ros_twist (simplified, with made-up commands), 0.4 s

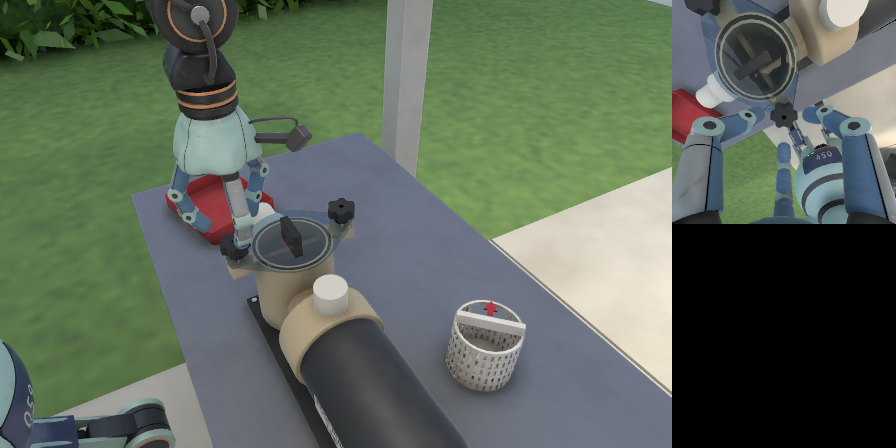R 333 -17 877, 0 0 -100, -86 -50 0, 51, tips 0 -33 147, 28 16 147, -29 17 147. Base. Camera 242 -492 1248, 34 70 -63, 89 -45 -2

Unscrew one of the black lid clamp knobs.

twist: {linear: {x: -0.001, y: 0.000, z: -0.066}, angular: {x: 0.00, y: 0.00, z: 0.00}}
gripper: {position: 0.051}
thumb: {thumb_x: 0.000, thumb_y: 0.000, thumb_z: 0.000}
index: {index_x: 0.000, index_y: 0.000, index_z: 0.000}
middle: {middle_x: 0.000, middle_y: 0.000, middle_z: 0.000}
cmd_vel: {linear: {x: 0.000, y: 0.000}, angular: {z: 0.000}}
